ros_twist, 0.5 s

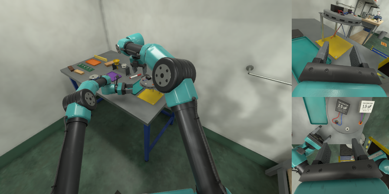R 754 -41 1113, 6 -11 -99, -50 -86 7, 60. L 792 33 945, -4 -100 -1, -100 4 2, 60. Camera 53 -8 1508, 74 -8 -67, -10 -99 0

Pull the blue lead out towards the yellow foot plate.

right_twist: {linear: {x: 0.000, y: 0.000, z: 0.000}, angular: {x: 0.00, y: 0.00, z: 0.00}}
right_gripper: {position: 0.060}
left_twist: {linear: {x: 0.002, y: 0.033, z: 0.030}, angular: {x: -0.21, y: 0.01, z: 0.00}}
left_gripper: {position: 0.060}
